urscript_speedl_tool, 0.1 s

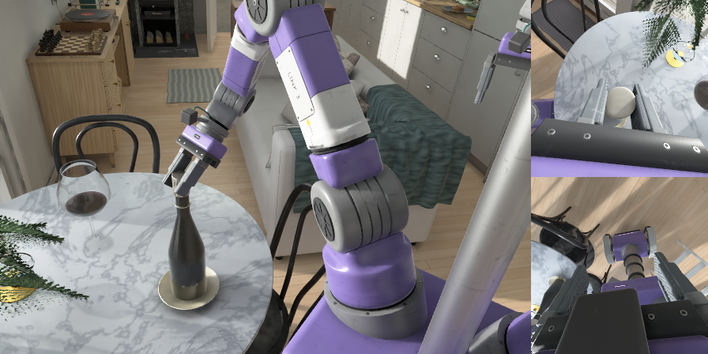R 481 308 758, 0 100 0, 83 0 -56, 94. L -164 504 727, -51 71 -48, -68 0 73, 34. Camera 835, 2 55 84, 100 -4 0

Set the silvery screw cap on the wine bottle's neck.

speedl(in_tool([0.000, 0.000, 0.000, 0.00, 0.00, 0.00]), a=5) # right
rq_move(0) # right
speedl(in_tool([-0.015, 0.000, 0.015, 0.00, 0.00, 0.00]), a=5) # left
rq_move(255) # left
